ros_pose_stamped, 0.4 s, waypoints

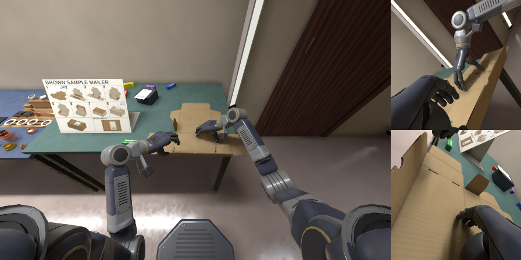R 562 -68 794, 4 1 -100, 36 93 2, 96, tips 16 -12 123, 21 106 124, 4 108 124, -13 107 122, -28 104 102. L 436 106 882, 28 -26 -92, -67 64 -38, 48, tips 12 -17 124, 21 -80 126, 4 -80 125, -12 -81 122, -27 -83 109. Base. Head 0 49. Camera 107 0 1382, 66 0 -75, 0 -100 0
right_pose: {position: {x: 0.5620, y: -0.0680, z: 0.7943}, orientation: {x: 0.186, y: 0.982, z: 0.009, w: 0.018}}
right_gripper: {position: 0.0960}
right_thumb: {thumb_x: 0.0159, thumb_y: -0.0121, thumb_z: 0.1226}
right_index: {index_x: 0.0211, index_y: 0.1057, index_z: 0.1239}
right_middle: {middle_x: 0.0037, middle_y: 0.1083, middle_z: 0.1245}
right_ring: {ring_x: -0.0126, ring_y: 0.1067, ring_z: 0.1216}
right_little: {little_x: -0.0282, little_y: 0.1041, little_z: 0.1020}
left_pose: {position: {x: 0.4358, y: 0.1055, z: 0.8818}, orientation: {x: -0.385, y: 0.902, z: -0.179, w: 0.078}}
left_gripper: {position: 0.0483}
left_thumb: {thumb_x: 0.0124, thumb_y: -0.0169, thumb_z: 0.1242}
left_index: {index_x: 0.0209, index_y: -0.0803, index_z: 0.1255}
left_middle: {middle_x: 0.0041, middle_y: -0.0802, middle_z: 0.1252}
left_ring: {ring_x: -0.0124, ring_y: -0.0812, ring_z: 0.1217}
left_little: {little_x: -0.0273, little_y: -0.0828, little_z: 0.1093}
base: {forward: 0.0000, left: 0.0000, turn_left: 0.000}
head: {pan: -0.001, tilt: 0.850}

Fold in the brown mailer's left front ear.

right_pose: {position: {x: 0.5588, y: -0.0678, z: 0.7785}, orientation: {x: 0.183, y: 0.983, z: 0.009, w: 0.011}}
right_gripper: {position: 0.0897}
right_thumb: {thumb_x: 0.0141, thumb_y: -0.0067, thumb_z: 0.1235}
right_middle: {middle_x: 0.0057, middle_y: 0.1063, middle_z: 0.1265}
right_ring: {ring_x: -0.0125, ring_y: 0.1067, ring_z: 0.1216}
right_little: {little_x: -0.0282, little_y: 0.1042, little_z: 0.1019}
left_pose: {position: {x: 0.3841, y: 0.1887, z: 0.8787}, orientation: {x: -0.449, y: 0.880, z: -0.151, w: 0.046}}
left_gripper: {position: 0.0518}
left_thumb: {thumb_x: 0.0145, thumb_y: -0.0139, thumb_z: 0.1243}
left_index: {index_x: 0.0209, index_y: -0.0804, index_z: 0.1255}
left_middle: {middle_x: 0.0037, middle_y: -0.0804, middle_z: 0.1253}
left_ring: {ring_x: -0.0124, ring_y: -0.0810, ring_z: 0.1216}
left_little: {little_x: -0.0272, little_y: -0.0834, little_z: 0.1093}
base: {forward: -0.0001, left: 0.0000, turn_left: 0.000}
head: {pan: -0.003, tilt: 0.849}
